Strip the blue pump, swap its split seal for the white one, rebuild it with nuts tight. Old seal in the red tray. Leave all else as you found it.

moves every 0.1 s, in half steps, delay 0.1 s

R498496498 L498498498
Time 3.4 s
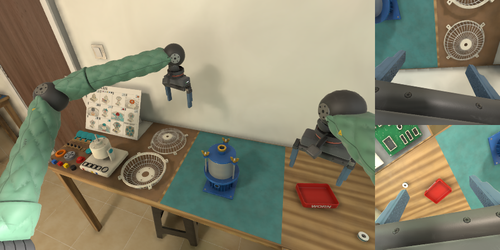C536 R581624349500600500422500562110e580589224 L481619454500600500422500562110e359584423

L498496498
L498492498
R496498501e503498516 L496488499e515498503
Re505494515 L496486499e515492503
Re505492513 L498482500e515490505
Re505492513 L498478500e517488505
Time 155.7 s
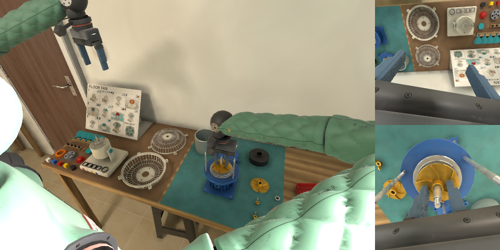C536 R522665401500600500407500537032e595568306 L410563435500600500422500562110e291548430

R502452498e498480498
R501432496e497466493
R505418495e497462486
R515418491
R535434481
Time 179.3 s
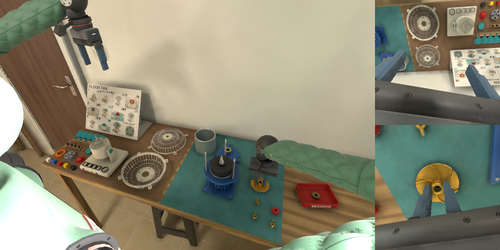C536 R565692396500600500407500537021e602582287 L410563435500600500422500562110e291548430

R491412498
R485402499
R480396502e496460501
R478396502e494456503
R478396502e493456505
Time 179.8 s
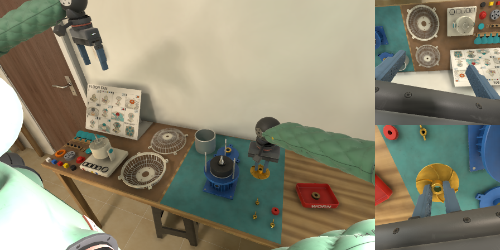C536 R561667396500600500407500537021e602570283 L410563435500600500422500562110e290548430

R476400501e493462505
R462404501e490462514
R448414504e488464525
R428434508e485472541
R410460509e484478554
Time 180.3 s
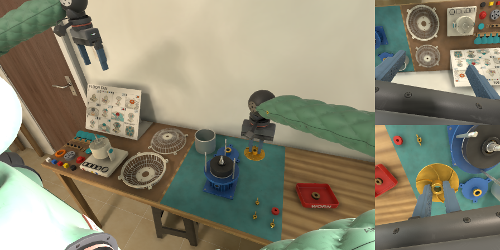C536 R550642398500600500407500537021e599559285 L410563435500600500422500562110e290548430

R404480508e481484563
R406494508e480490567
R420506507e481498563
R438516504e485504552
R464530501
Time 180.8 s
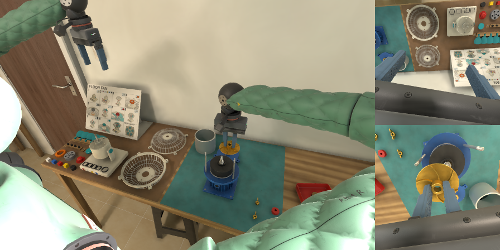C536 R526640401501600500407501537021e595556300 L410563435500600500422500562110e291548430

R483540497
R495534497
R500520498
hold
hold
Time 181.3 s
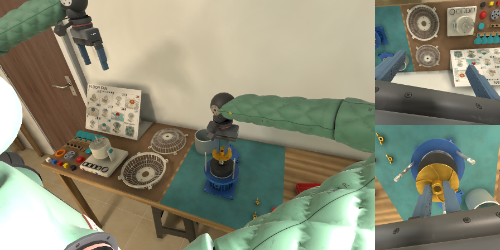C536 R523649401500600500407500537021e595560303 L410563435500600500422500562110e291548430

hold
hold
R501498496
R501502496
R499506496
